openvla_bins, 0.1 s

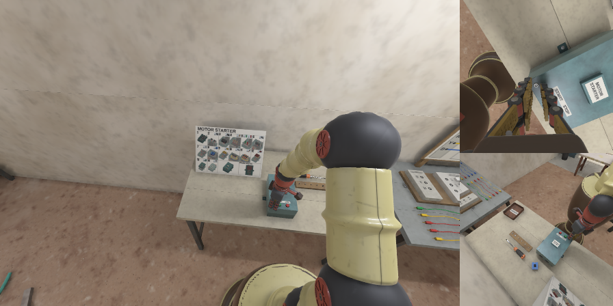R 221 257 907, 0 67 74, 53 -63 57, 15. Base. Camera 972, 0 -67 -75

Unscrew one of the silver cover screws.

127 129 128 128 157 161 28 128 128 128
